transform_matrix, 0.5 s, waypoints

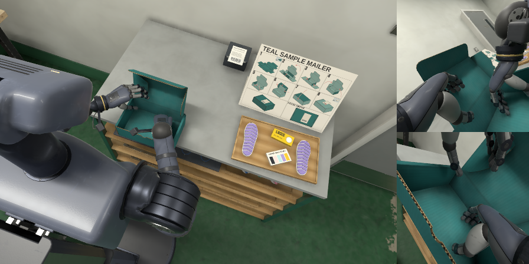R 435 -29 837, 0 0 -100, 92 40 0, 60, tips 15 10 125, 22 84 125, 4 85 125, -13 85 121, -27 87 109. L 479 68 953, 50 -50 -70, -50 50 -71, 60, tips 15 -9 125, 21 -84 125, 3 -84 125, -12 -86 122, -27 -86 109. Base. Camera -39 -268 1856, 46 7 -88, 32 -94 10
right matrix: -0.395 0.918 0.004 0.435 0.918 0.395 -0.003 -0.029 -0.004 0.002 -1.000 0.837; gripper: 0.060; thumb: 0.015 0.010 0.125; index: 0.022 0.084 0.125; middle: 0.004 0.085 0.125; ring: -0.013 0.085 0.121; little: -0.027 0.087 0.109
left matrix: -0.705 -0.500 0.503 0.479 -0.710 0.497 -0.500 0.068 0.000 -0.709 -0.705 0.953; gripper: 0.060; thumb: 0.015 -0.009 0.125; index: 0.021 -0.084 0.125; middle: 0.003 -0.084 0.125; ring: -0.012 -0.086 0.122; little: -0.027 -0.086 0.109
base: 0.000 0.000 0.000

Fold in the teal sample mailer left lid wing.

right matrix: -0.397 0.918 -0.003 0.434 0.918 0.397 -0.006 -0.030 -0.004 -0.005 -1.000 0.824; thumb: 0.017 0.011 0.124; index: 0.021 0.085 0.126; middle: 0.004 0.088 0.126
left matrix: -0.707 -0.502 0.499 0.467 -0.708 0.499 -0.500 0.066 0.002 -0.706 -0.708 0.952; index: 0.021 -0.083 0.125; middle: 0.004 -0.084 0.125; ring: -0.012 -0.088 0.122
